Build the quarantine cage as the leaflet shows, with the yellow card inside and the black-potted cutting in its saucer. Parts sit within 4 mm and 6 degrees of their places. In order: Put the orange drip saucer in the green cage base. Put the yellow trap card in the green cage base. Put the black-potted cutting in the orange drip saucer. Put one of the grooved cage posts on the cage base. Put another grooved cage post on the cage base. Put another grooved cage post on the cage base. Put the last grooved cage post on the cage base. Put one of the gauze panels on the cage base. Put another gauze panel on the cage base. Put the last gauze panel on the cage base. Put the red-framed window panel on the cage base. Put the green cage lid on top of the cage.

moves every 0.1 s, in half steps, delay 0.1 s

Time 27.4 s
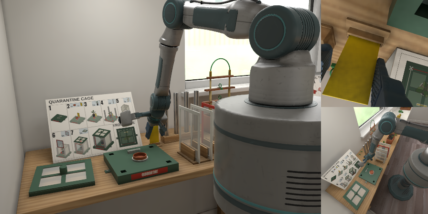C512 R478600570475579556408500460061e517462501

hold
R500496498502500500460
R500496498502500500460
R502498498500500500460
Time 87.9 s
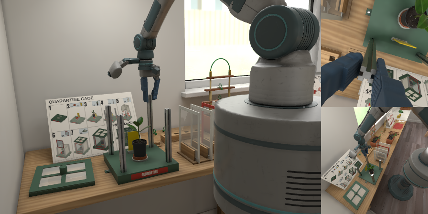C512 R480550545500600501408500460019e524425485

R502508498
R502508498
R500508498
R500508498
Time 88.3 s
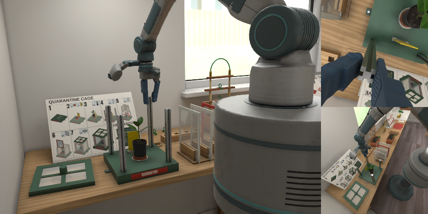C512 R480553545500600501408500460019e524426486

R502508498
R502508498
R502508498
R502508498
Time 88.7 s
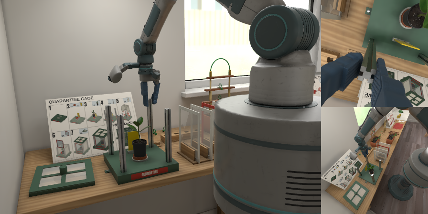C512 R480555545500600501408500460019e523428487

R502508498500500500500
R502506498
hold
hold
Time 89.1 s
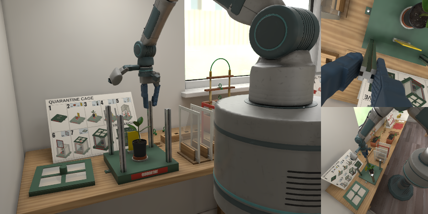C512 R480557545500600501408500460019e522429487

R502496498
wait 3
R502498498500500500514
hold
hold
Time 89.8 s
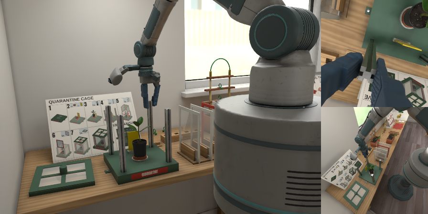C512 R480557545500600501408500460025e522429487

hold
R500496496
R497498494
R495500493
hold
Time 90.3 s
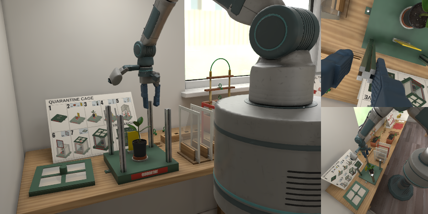C512 R479557545500600501408500460033e522429487

hold
hold
R502494498
R502486498e498496504
R502474498e498484504
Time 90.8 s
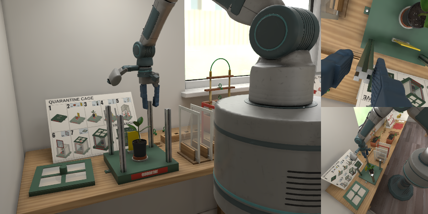C512 R479558544500600501408500460033e522429487

R502462498e498470504
R502452496e500462502
R502442496e500456500
R502444496e500458500
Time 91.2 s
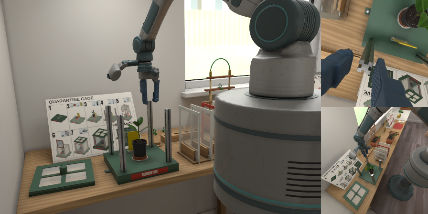C512 R479551545500600501408500460033e522423487

R500450498e500462502
R502458498e497466506
R502456498e497464506
R502454498e498462504
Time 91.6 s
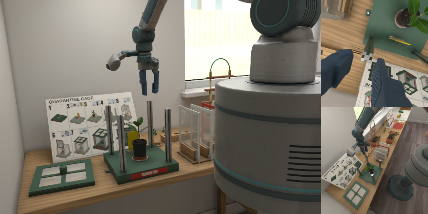C512 R479541544500600501408500460033e522414487

R502452496e498462504
R502452496e498462504
R502454498e498462504
R502456498e497464506
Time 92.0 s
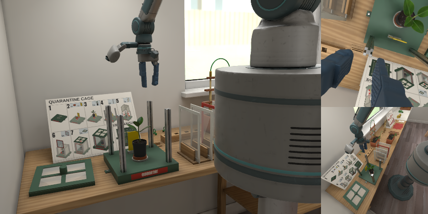C512 R479532544500600501408500460033e522405487

R502452498e498462504
R502452498e498462504
R502454496e498462504
R502458496e497464506
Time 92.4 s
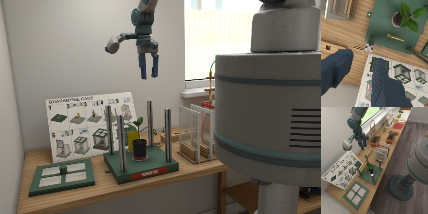C512 R479523545500600501408500460033e522396487

R502464498e495468507
R502476498e495482507
hold
hold
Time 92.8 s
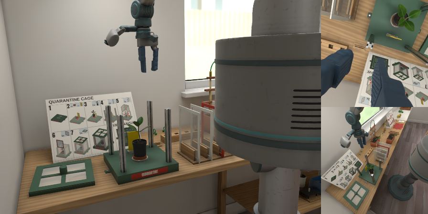C512 R479517545500600501408500460033e522388487

hold
hold
hold
R522510485507500505487
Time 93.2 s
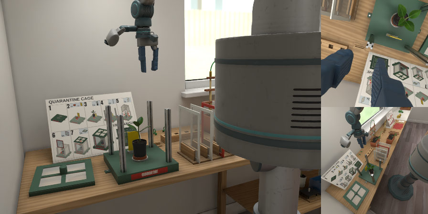C512 R479517544500600501408500460033e522388487

R544526473517498512500
R567542462524498517500
R578546457528498517500
R582550453530498518500
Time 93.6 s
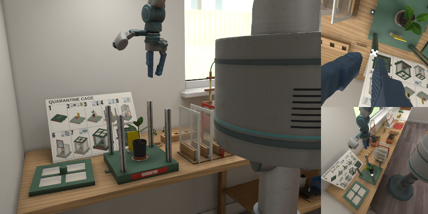C512 R488523540491599512409497459020e526383486

R578550453530498518500
R578552453530500516500
R580552453529502514500
R584550456529502510500
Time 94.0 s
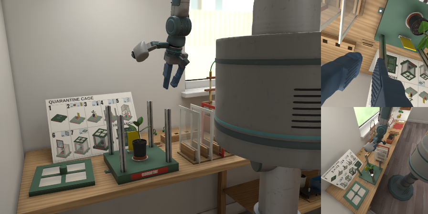C512 R504534531480593532410495457020e530382487

R582548455529502510500
R580546455529504508500
R576544457527506507500
R563536465524504505500
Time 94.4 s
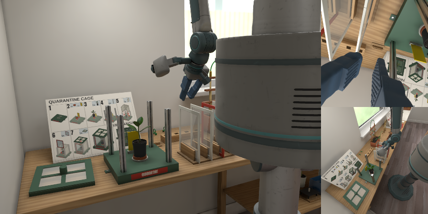C512 R520545522475583549409497458020e532394498

R545526475518504502500
R526512487510502501500
hold
R502498498502500500500
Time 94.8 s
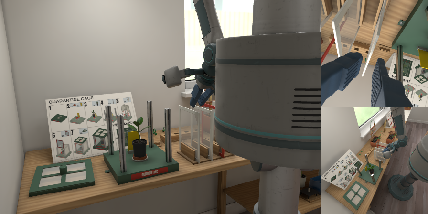C512 R528549518474577558409499459020e533409506

hold
hold
R494516513
R488534529
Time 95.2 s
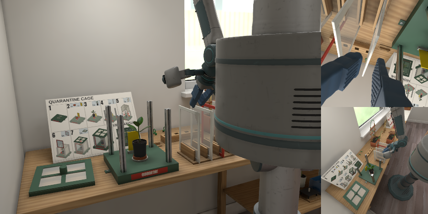C512 R528550518474577558409500460020e533410506

R488548535
R493546527
R502534514
R509518507
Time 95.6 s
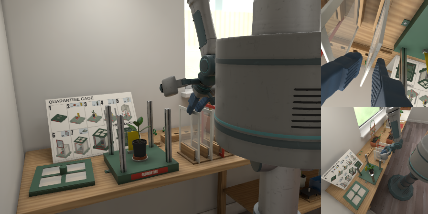C512 R525559525474577558409500460020e532417509

R510504501
hold
hold
R500498498500502500480
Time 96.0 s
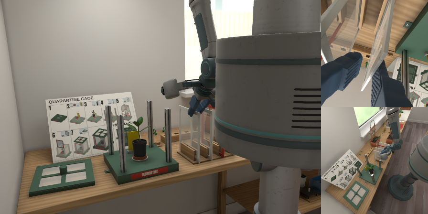C512 R527561525474577558409500460020e534420510

R502498498
hold
hold
hold
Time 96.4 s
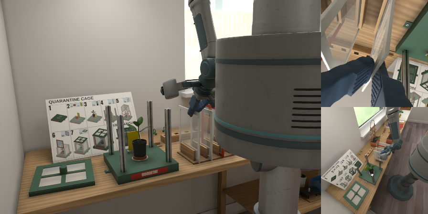C512 R527561525475577558408500460003e533420510

hold
hold
hold
R502464498
R502430498
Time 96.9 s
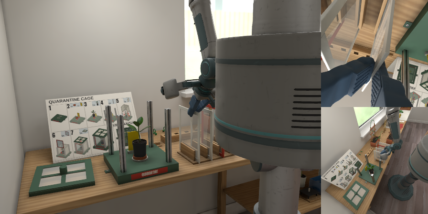C512 R527561525474577558408500460002e534420510

R502398498
R500386496
R495378495
R485380494
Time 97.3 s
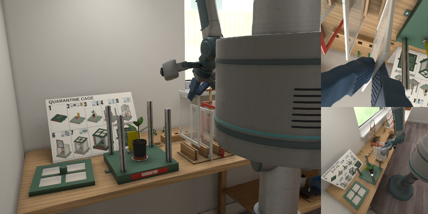C512 R527540525475577558408500460002e536401504

R475384491
R465386488
R456388485
R446392481
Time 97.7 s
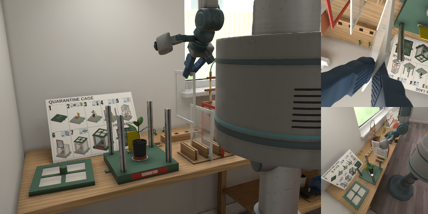C512 R521517523475577558408500461002e538376486

R436402478
R426410475500498500500
R415428472500496502500
R403444468
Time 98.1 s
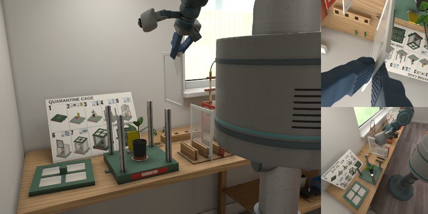C512 R507498519475577558408500460002e540359463

R393468465502496502500
R387482464
R388494462
R388496462
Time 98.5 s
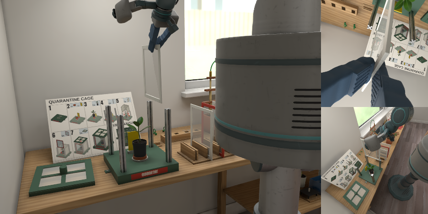C512 R485493512474577558409500459002e534356451

R388496462
R390494463500500502500
R392496463
R399500466500502502500
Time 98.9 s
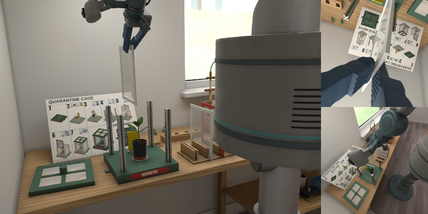C512 R462493504474577558409500460002e523360446

R430514476
R467528486
R495524495
hold
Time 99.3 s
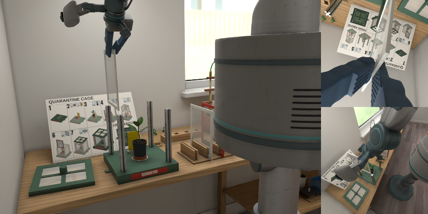C512 R449497500474577558408500460002e513366443

hold
hold
hold
R502500498
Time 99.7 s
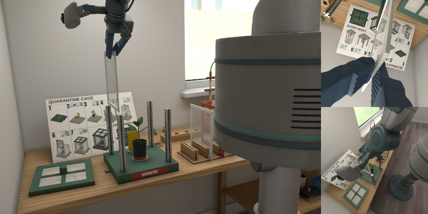C512 R450497500474577558408499460002e512366444

R502504498
R504506497
R504508497
R504508497
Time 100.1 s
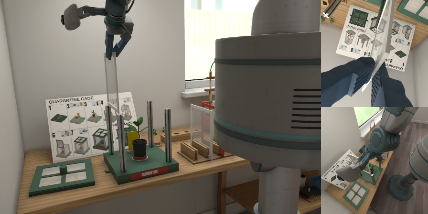C512 R450499500474577558408499460002e512367444

R502508496
R502508496
R502508498
R502506498
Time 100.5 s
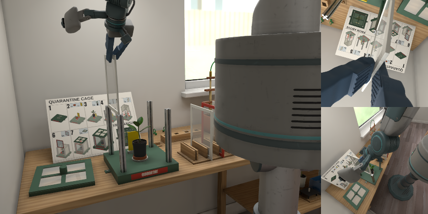C512 R450501500474577558408499460002e510368444

hold
hold
hold
R502524496
R502554498
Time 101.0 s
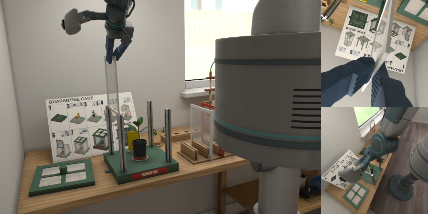C512 R450502500474577558408499460002e509369445

R502580498
R502586498
R502590496
R502590498
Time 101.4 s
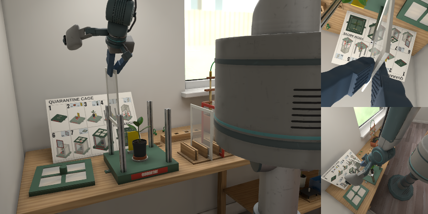C512 R450516500474577558408499460002e501379448

R504592498
R502592498
R502590496
R502586496
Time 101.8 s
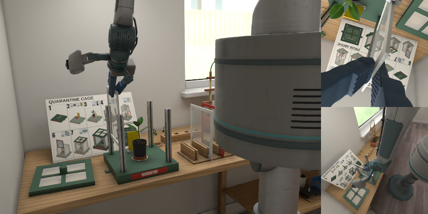C512 R449536500474577558408499460002e491395452

R504572497
R504556498
R502534498
R502520498
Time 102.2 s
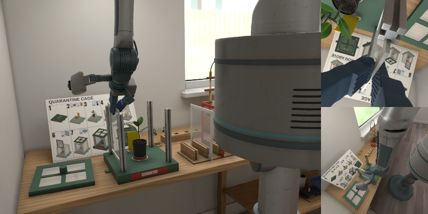C512 R449551500474577558408499460002e484409455

hold
hold
hold
R502498498500500500514
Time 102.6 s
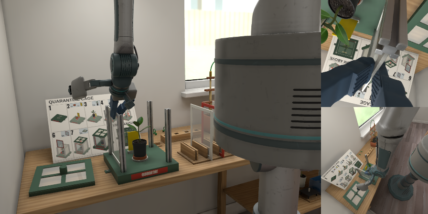C512 R449554500474577558408499460002e484411455

hold
hold
hold
hold
hold
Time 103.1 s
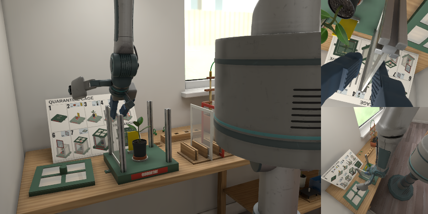C512 R449554500474577558408499460020e484411455

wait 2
R498496496
R497490496
R497474496
R500454496
R500424498502498502500
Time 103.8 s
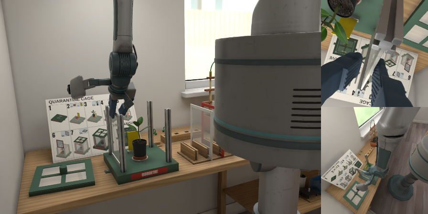C512 R449553500474577558408499460020e484410455

R506406501502494500500
R537422509507488495500
R573456517509484491500
R600492522508484487500
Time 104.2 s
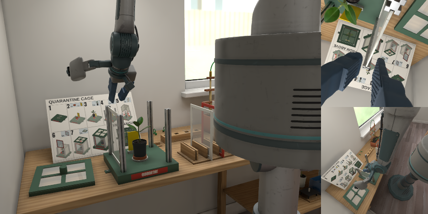C512 R451537500472576558410500456020e490396454

R610510525506488485500
R616518526504490486500
R616518526501492488500
R616516524499496492500
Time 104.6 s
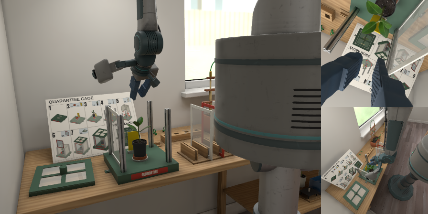C512 R471538506473576559416511447020e496394464

R616516524497498494500
R616516524497500496500
R616516526496502498500
R614518526496506502500
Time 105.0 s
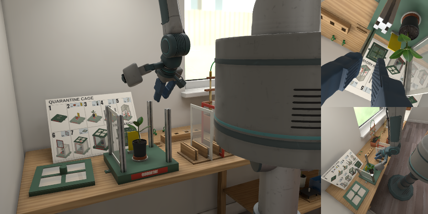C512 R494542512475578557418514445020e506397479

R614518526496510503500
R614516524497512508500
R614516524497514510500
R612516524499516512500
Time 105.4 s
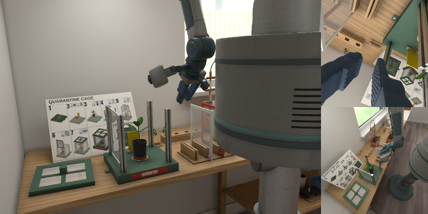C512 R517546518476579556415510449020e523402497

R606514525501516512500
R586510520501514512500
R565508514501512510500
R534502506
